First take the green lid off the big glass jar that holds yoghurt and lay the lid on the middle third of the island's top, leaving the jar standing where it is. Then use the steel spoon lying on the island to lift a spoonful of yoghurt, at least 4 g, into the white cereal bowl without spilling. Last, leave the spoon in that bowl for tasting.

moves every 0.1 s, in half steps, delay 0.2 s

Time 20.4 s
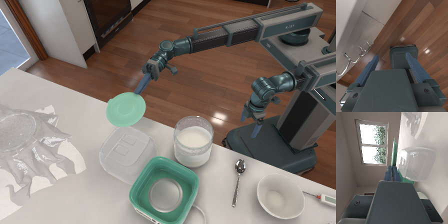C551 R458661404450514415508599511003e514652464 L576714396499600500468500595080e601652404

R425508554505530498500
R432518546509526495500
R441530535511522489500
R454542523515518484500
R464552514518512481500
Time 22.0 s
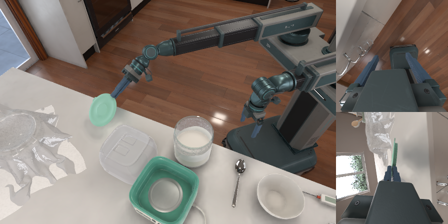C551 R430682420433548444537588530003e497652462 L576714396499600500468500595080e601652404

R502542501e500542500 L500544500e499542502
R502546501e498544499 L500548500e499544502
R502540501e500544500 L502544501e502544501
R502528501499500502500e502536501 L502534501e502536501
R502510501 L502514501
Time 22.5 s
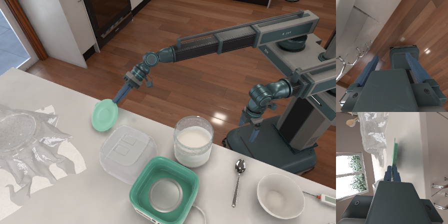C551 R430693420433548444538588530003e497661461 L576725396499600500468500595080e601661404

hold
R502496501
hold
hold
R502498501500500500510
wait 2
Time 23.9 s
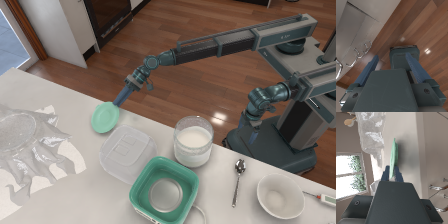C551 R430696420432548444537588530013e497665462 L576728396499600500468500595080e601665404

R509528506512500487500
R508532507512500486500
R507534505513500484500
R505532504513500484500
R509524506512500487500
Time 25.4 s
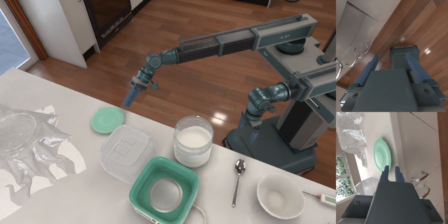C551 R439706427441565451550576541017e501665464 L576728396499600500468500595080e601665404

R510484506496500505500
R507488505497500503500
hold
hold
hold
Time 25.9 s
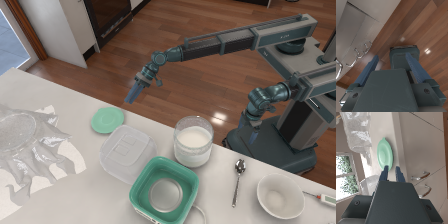C551 R442702429438559448546581537020e505665468 L576728396499600500468500595080e601665404

R502494501 L502494501
R502484501e501488498 L502486501e501488503
R503470499e501474498 L502472501e502474501
R503454499e503462499 L502456501e502462501
R502444501e504456501 L502446501e502456501
R502438501e505454504 L502440501e502454501
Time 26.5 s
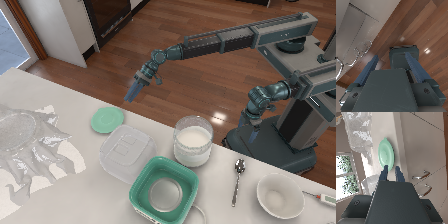C551 R442699429438559448546581537020e505662468 L576725396499600500468500595080e601662404

R502440501e504456501 L502440501e502456501
R502444501503500499500e502456501 L502440501e502456501
R502444501e502456501 L502438501e502456501
R502448501e500456500 L502442501e502456501
R502446501e500456500 L502440501e502456501
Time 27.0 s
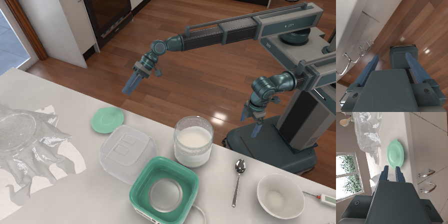C551 R442686429437557448544582536020e506650468 L576713396499600500468500595080e601650404

R502446501e500456500 L502440501e502456501
R502446501e500456500 L502440501e502456501
R502450501e498456499 L502444501e500456500
R502460501e495456496 L502452501e500456500
R502474501e497472497 L502468501e500472500
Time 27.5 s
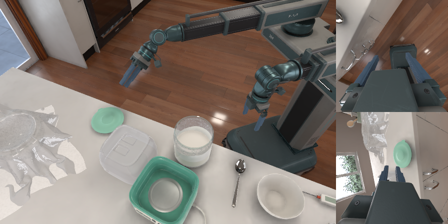C551 R442673429437557448544582536020e506637468 L576700396499600500468500595080e601637404

hold
hold
R500502511502500501500 L496500483500494500497
R499504523508502501500 L490498466500484500491
R499510540513502501500 L484498444503474499500
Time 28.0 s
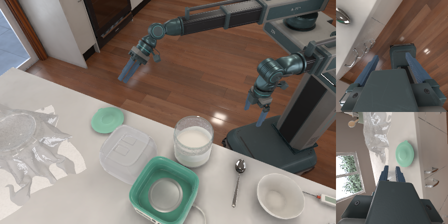C551 R442668429437558448545581537020e506631468 L576694396499600500468500595080e601631404

R496514554517502500500 L478498425503466497484
R494516562520502499500 L473498412503462497500
R495516567522504500500 L471498406503460497491
R496516569522504500500 L471496405504460495500
R496514569522504500500 L469496406504462495492
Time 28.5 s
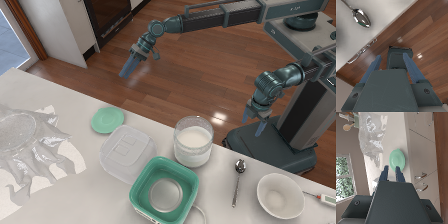C551 R441672441437564457546576546020e505631473 L571694380501600502445498584064e594631389

R496514569522504500500 L469496406503464497500
R498512570522504498500 L469496406503464497493
R497510572522504498500 L469496406503464497500
R498508570520504499500 L468496408502466494494
R499508566520506499500 L468496412502468494500
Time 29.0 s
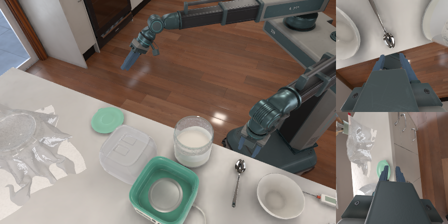C551 R439677460436572473548565559020e505631481 L562694354503600508419498559042e581631363

R499506562518506499500 L470496419503472497500
R499502547513504499500 L479496440503478499500
R501500530509502499500 L488496461501486498500
R502498516 L495496481
L500496496500498500497
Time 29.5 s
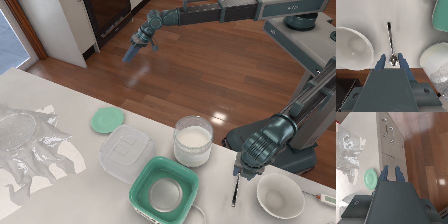C551 R439679476436576488551554567020e504631487 L553694331504599512406500534036e571631340

hold
hold
hold
hold
hold
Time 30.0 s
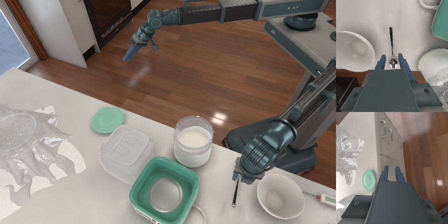C551 R439679478436576489552553567020e504631488 L552694329504599513405500531036e570631337

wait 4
L500496500
hold
hold
hold
R502500501 L502500501
R502514501e498516499 L502514501e499516502
R502530501e498534499 L502530501e499534502
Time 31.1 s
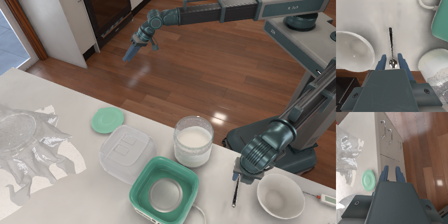C551 R439679478436576489552553567020e504631488 L552694329504599512405500531033e570631337

R501544503e494542498 L502544501e501542503
R501552503e493544497 L502552501e500544504
R502552501e493544497 L502554501e500544504
R502550501e494544498 L501554503e501544503
R502542501e501544498 L502548501e500544500
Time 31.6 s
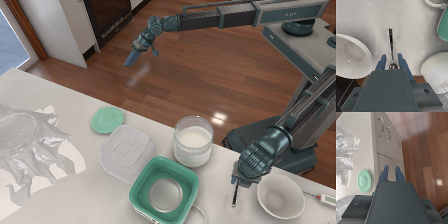C551 R439689478437577490552552568020e503640488 L552702329504599512405500531033e570640337

R502530501500500504500e506538500 L502534501e497538497
hold
hold
hold
L502496501
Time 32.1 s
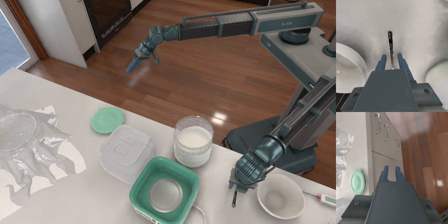C551 R439698478436576490552552568020e504650488 L552713329504599512405500531033e569650337

hold
L502498501500500500467
hold
hold
hold
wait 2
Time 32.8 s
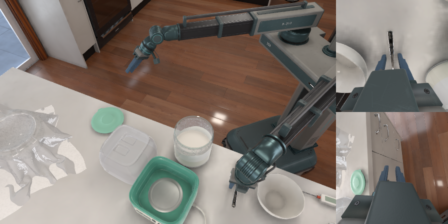C551 R439698478436576490552552568020e504650487 L552712329504599512405500531028e570650337

hold
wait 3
R501494503 L502494501
R501484503e497488501 L502484501e499488502
R502470501e498474499 L502470501e499474502
R502454501e502462501 L501454503e498462499
